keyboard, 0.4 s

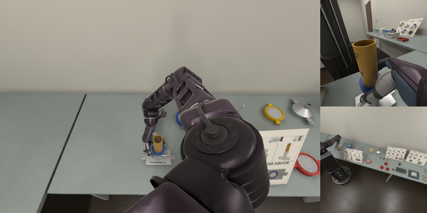R -12 673 267, 51 71 -49, -69 0 -72, 69, tips 13 -1 105, 20 81 106, 6 80 105, -8 34 55, -18 33 49. Base. Head -52 53. Camera 1642, 0 80 60, 100 0 0

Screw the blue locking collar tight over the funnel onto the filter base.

> d1 s2 q44
